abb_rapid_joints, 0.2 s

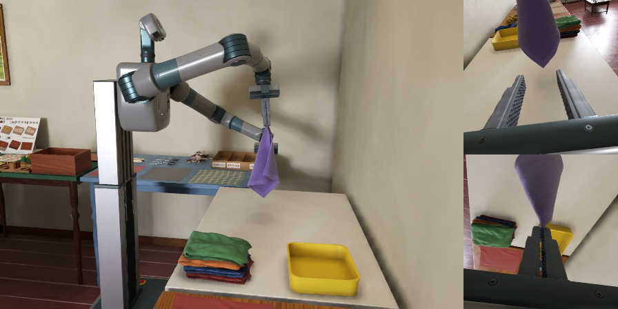R joints 111 13 -104 97 -82 99 -17, 597 -74 1235, 12 -36 -92, 99 13 8, 4. L joints 46 51 -66 77 145 -63 -102, 595 214 994, 0 -95 -31, -100 0 0, 51. Torso joints 870. Base. Camera 611 -1740 1472, -10 97 -22, 99 10 2
T_ROB_R: MoveAbsJ [111.1,12.9,-104.2,97.1,-81.5,98.6,-16.9], vmax, fine, tool0;
T_ROB_R: g_MoveTo 4.1;
T_ROB_L: MoveAbsJ [45.8,51.5,-66.3,76.9,145.3,-62.7,-101.5], vmax, fine, tool0;
T_ROB_L: g_MoveTo 51.3;
Set_torso [870.0];
Set_base [0.0,0.0,0.0];

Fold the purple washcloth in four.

T_ROB_R: MoveAbsJ [110.9,13.9,-103.9,98.6,-84.9,97.4,-26.2], vmax, fine, tool0;
T_ROB_R: g_MoveTo 6.3;
T_ROB_L: MoveAbsJ [46.2,50.9,-66.2,75.9,145.1,-63.2,-101.3], vmax, fine, tool0;
Set_base [-0.1,0.1,0.0];
